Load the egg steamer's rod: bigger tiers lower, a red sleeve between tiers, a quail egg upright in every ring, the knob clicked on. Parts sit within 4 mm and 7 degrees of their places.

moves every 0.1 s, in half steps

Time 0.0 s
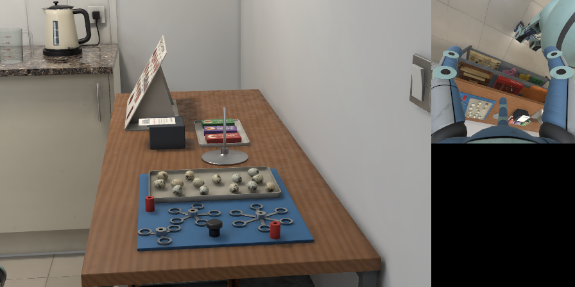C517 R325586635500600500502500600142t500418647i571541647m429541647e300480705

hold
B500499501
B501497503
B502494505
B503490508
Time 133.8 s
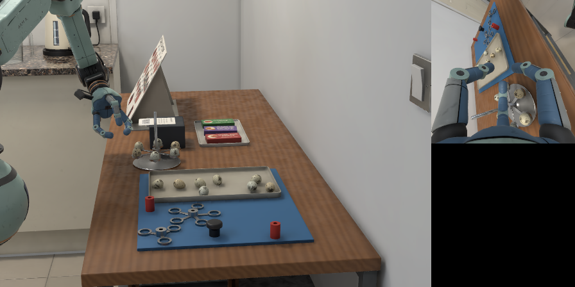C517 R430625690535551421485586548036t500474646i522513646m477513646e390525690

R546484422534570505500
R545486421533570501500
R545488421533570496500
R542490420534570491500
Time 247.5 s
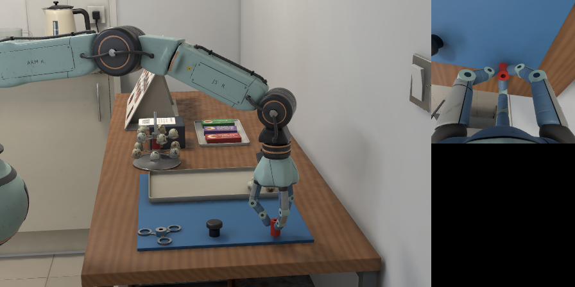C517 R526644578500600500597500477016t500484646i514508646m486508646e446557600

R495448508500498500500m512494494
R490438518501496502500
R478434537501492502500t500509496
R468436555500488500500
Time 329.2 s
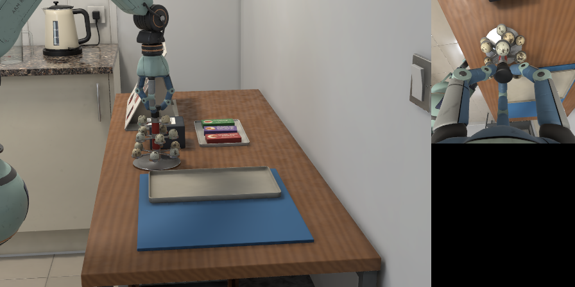C517 R453614709500600498584499446027t500479645i518511645m480511645e401503660

R500534500t500531480i462477467m539478467
R502540499
R501540497
hold
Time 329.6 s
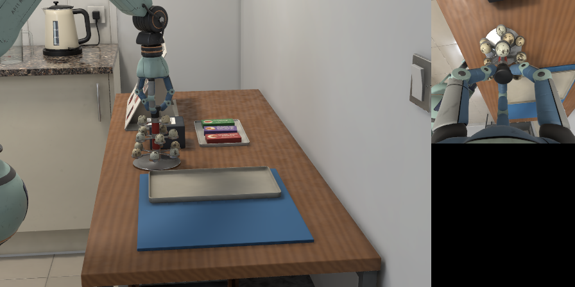C517 R453615709501600499584498446027t500479644i518511644m480511644e401504660

Ri462478469m539478470
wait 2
R501528497
R502520499
R502512499
R501504497
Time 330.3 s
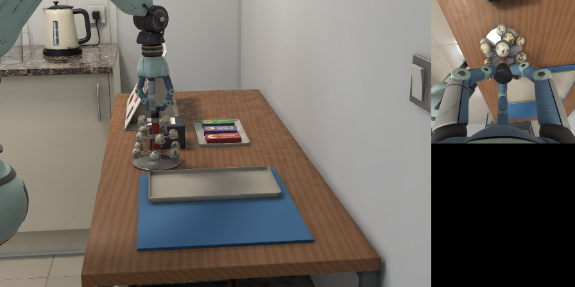C517 R453615709501600499584499446027t500479644i518511644m480511644e401504660

R501498497
R499492498
R499492498
Ri462478468m539478468
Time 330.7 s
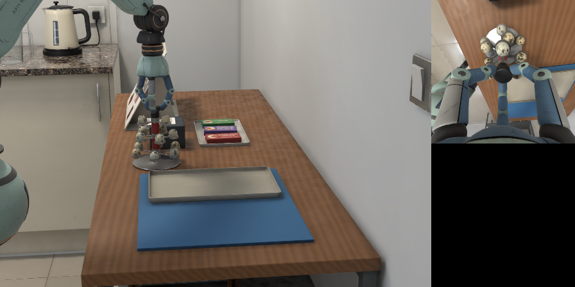C517 R453615709500600498584499446027t500479644i518511645m480510645e401503660

R502492499
hold
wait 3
R497498499
R497502499t500525487i469482478m532483478
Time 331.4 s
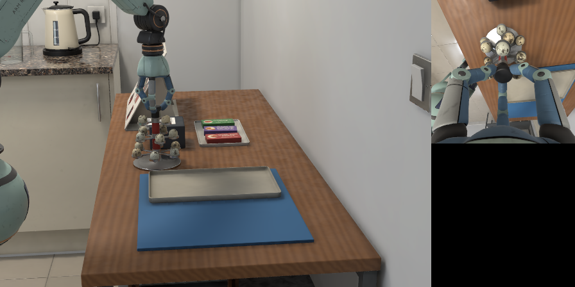C517 R453615709500600498584499446027t500479644i518511645m480510645e401503660

Rt500509497i488493495m512493495
Rt500499500i501500500m499500500
Rt500497500i502501500m498501500
Rt500495500i504502500m496502500
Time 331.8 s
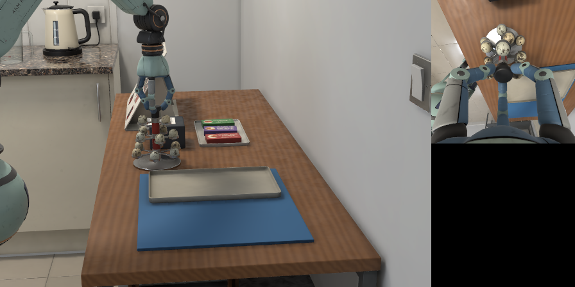C517 R453615709501600498584499446033t500476645i521512646m478512646e401503660

Rt500491500i508504500m493504500
R500502500t500493501i509505500m493505500
Ri506503501m496503501
R500498500t500498501i502501501
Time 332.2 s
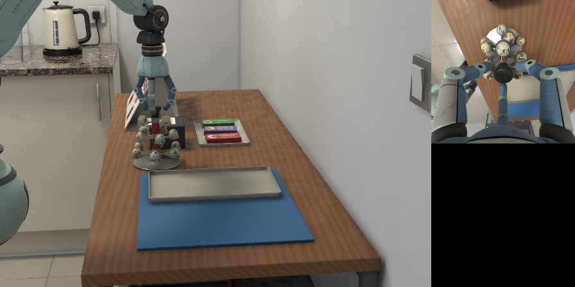C517 R453615709500600498584499446049t500468646i529517646m471516646e401503660

R500482500m500501501
R500464500
R495442496
R488430488
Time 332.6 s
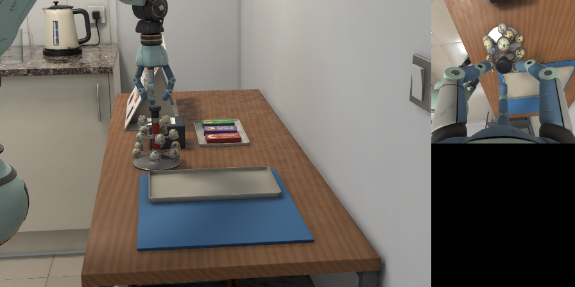C517 R452605708501600498584499446050t500467646i529516647m471517647e398500658

R467434469
R447450448
R436462438
R437470440
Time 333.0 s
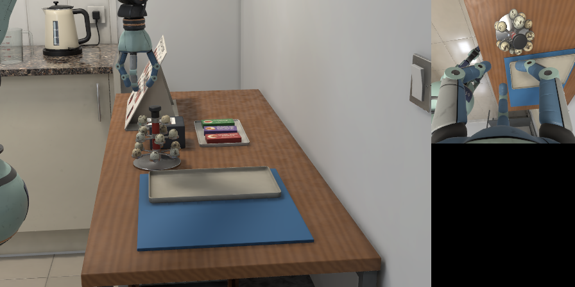C517 R440595697501600499584498446050t500467646i529516647m471517647e388490647

R451480455
R467488469
R486494485
hold
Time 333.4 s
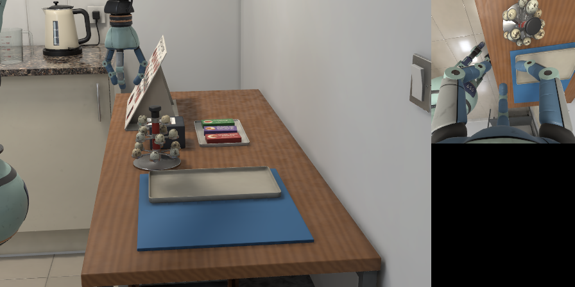C517 R434592692501600498584499446050t500467646i529516647m471517647e381486640

R500502500
hold
Rt500504501i497498500m503498500
R506504501500502504500t500508498i488493496m512493496
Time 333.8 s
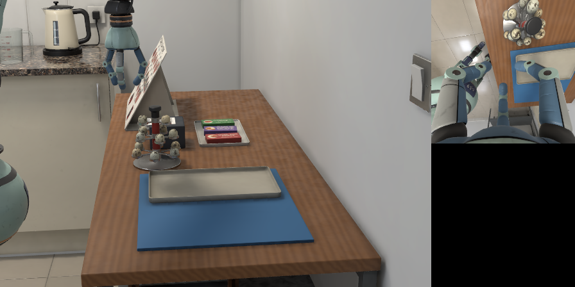C517 R434593692500600498584499446046t500469647i527516647m473516647e381486640

R513508502499504510500t500503500i497498500m503498500
R523514502499506517500t500511497i486492495m514492495
R532524502500508526500t500498501i504502502m496502502
R543532502503512543500
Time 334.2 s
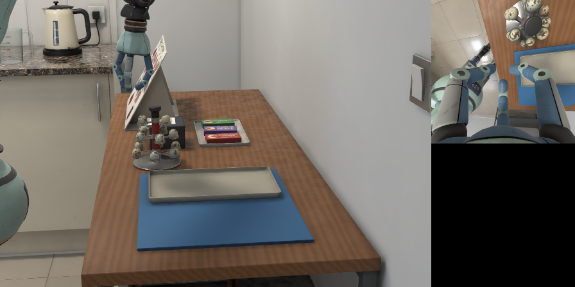C517 R439596692483599499580513441031t500475645i520511645m480512645e389490645

R553540502509516556500
R559544501518520564500
R557544498528522565500i501501500
R555542494539524563500
